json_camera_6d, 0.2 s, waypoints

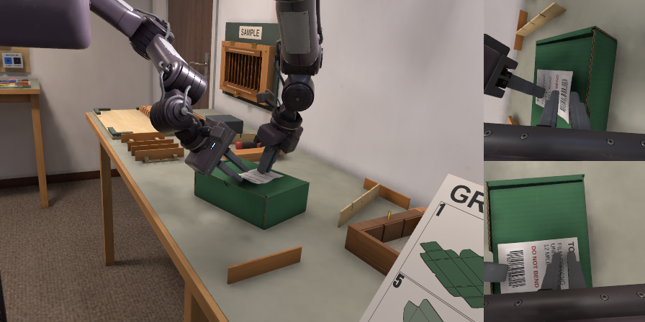R 55 15 946, -31 78 55, 69 -21 69, 9. L -5 25 879, 64 55 53, -51 82 -24, 15. Base. Camera 394, 7 -95 -31
{"right": {"position": [0.055, 0.015, 0.946], "rotation": [-0.650, -0.593, 0.476, 0.694, -0.207, 0.690], "gripper": 0.009}, "left": {"position": [-0.005, 0.025, 0.879], "rotation": [0.570, 0.122, -0.812, -0.514, 0.824, -0.237], "gripper": 0.015}, "base": [0.000, 0.000, 0.000]}

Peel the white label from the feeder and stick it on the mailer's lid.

{"right": {"position": [0.055, 0.020, 0.946], "rotation": [-0.649, -0.592, 0.478, 0.694, -0.203, 0.691], "gripper": 0.009}, "left": {"position": [-0.006, 0.023, 0.879], "rotation": [0.571, 0.119, -0.812, -0.514, 0.823, -0.241], "gripper": 0.015}, "base": [0.000, 0.000, 0.000]}
